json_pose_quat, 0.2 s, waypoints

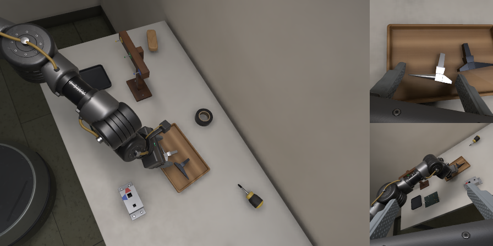R 476 -72 445, 55 68 -49, 58 -73 -36, 110. L 772 211 24, 46 31 -83, 56 -83 0, 81. Camera 763 -63 799, 6 45 -89, 96 20 17
{"right": {"position": [0.476, -0.072, 0.445], "rotation": [0.309, -0.839, -0.200, -0.399], "gripper": 0.110}, "left": {"position": [0.772, 0.211, 0.024], "rotation": [0.084, -0.916, -0.278, -0.276], "gripper": 0.081}}

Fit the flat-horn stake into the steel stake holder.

{"right": {"position": [0.475, -0.072, 0.446]}, "left": {"position": [0.774, 0.205, 0.035], "rotation": [0.070, -0.921, -0.264, -0.276]}}
